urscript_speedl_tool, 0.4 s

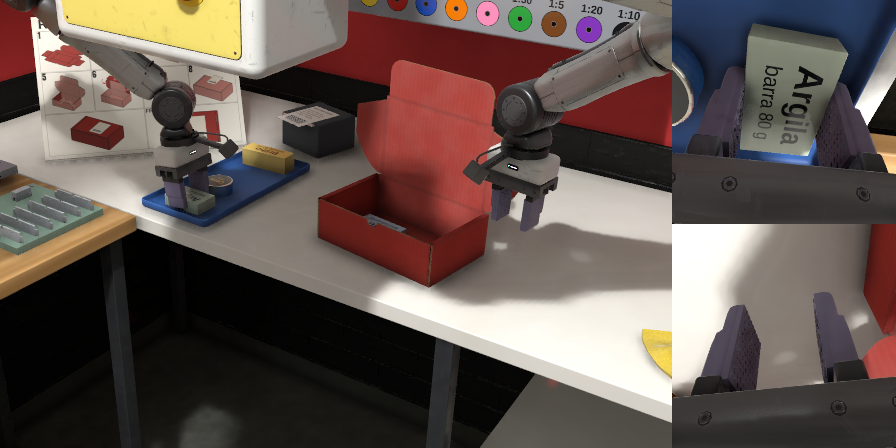R 286 566 1175, -1 100 1, -74 -1 67, 40. L -255 675 1453, 11 99 -8, -55 0 -84, 49. Camera 701, 1 45 89, 100 -3 0

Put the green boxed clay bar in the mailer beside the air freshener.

speedl(in_tool([0.000, 0.000, 0.000, 0.00, 0.00, 0.00]), a=5) # right
rq_move(147) # right
speedl(in_tool([0.060, -0.004, -0.181, 0.00, 0.00, 0.00]), a=5) # left
rq_move(129) # left
